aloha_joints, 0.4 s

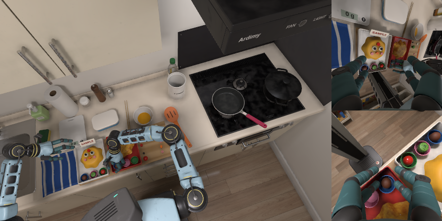R joints 89 6 -103 82 121 -66 15, 366 112 941, -38 32 -87, 64 77 0, 32, tips 18 -24 132, 19 24 131, -19 24 131, -19 -24 131. L joints 86 73 -70 94 -63 88 -55, 482 298 1110, 9 -52 -85, 15 -83 53, 86, tips 19 51 131, 19 -51 131, -19 -51 131, -19 51 131. Torso joints 725. Base. Camera 60 -159 2061, 44 -9 -89, -30 -95 -5
[1.501, 1.273, -1.224, 1.647, -1.100, 1.543, -0.962, 0.77, 0.019, 0.051, 0.131, 0.019, -0.051, 0.131, -0.019, -0.051, 0.131, -0.019, 0.051, 0.131, 1.560, 0.113, -1.805, 1.429, 2.111, -1.145, 0.270, 0.29, 0.018, -0.024, 0.132, 0.019, 0.024, 0.131, -0.019, 0.024, 0.131, -0.019, -0.024, 0.131, 0.725, 0.000, 0.000, 0.000]

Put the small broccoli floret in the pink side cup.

[1.502, 1.272, -1.224, 1.648, -1.101, 1.543, -0.960, 0.77, 0.019, 0.052, 0.131, 0.019, -0.052, 0.131, -0.019, -0.051, 0.131, -0.019, 0.051, 0.131, 1.594, 0.186, -1.774, 1.458, 2.133, -1.203, 0.246, 0.29, 0.018, -0.024, 0.131, 0.019, 0.025, 0.131, -0.019, 0.024, 0.131, -0.019, -0.024, 0.131, 0.725, 0.000, 0.000, 0.000]
